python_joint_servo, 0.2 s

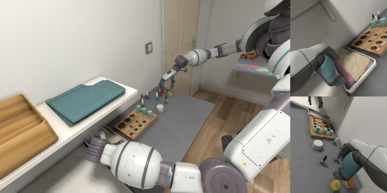R joints 47 65 -38 121 50 -55 22, 620 -278 121, 5 1 -100, 90 44 5, 51, tips 21 22 153, 30 94 155, 6 94 155. L joints 66 39 -29 64 82 -59 -48, 885 377 95, 15 -14 -98, -71 67 -20, 74, tips 21 -10 153, 30 -105 155, 5 -105 154. Torso joints 483. Base. Camera 474 752 755, 27 -78 -57, -96 -27 -9
right.servo_j([0.814, 1.133, -0.670, 2.117, 0.872, -0.954, 0.384])
right.gripper.move(0.051)
right.move_thumb(0.021, 0.022, 0.153)
right.move_index(0.030, 0.094, 0.155)
right.move_middle(0.006, 0.094, 0.155)
left.servo_j([1.147, 0.688, -0.508, 1.120, 1.433, -1.030, -0.837])
left.gripper.move(0.074)
left.move_thumb(0.021, -0.010, 0.153)
left.move_index(0.030, -0.105, 0.155)
left.move_middle(0.005, -0.105, 0.154)
torso.move(0.483)
base.move(0.000, 0.000, 0.000)

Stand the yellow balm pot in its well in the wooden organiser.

right.servo_j([0.722, 1.210, -0.630, 2.108, 0.844, -0.877, 0.469])
right.gripper.move(0.052)
right.move_thumb(0.021, 0.021, 0.153)
right.move_index(0.029, 0.095, 0.155)
left.servo_j([1.148, 0.688, -0.509, 1.118, 1.432, -1.030, -0.838])
left.gripper.move(0.075)
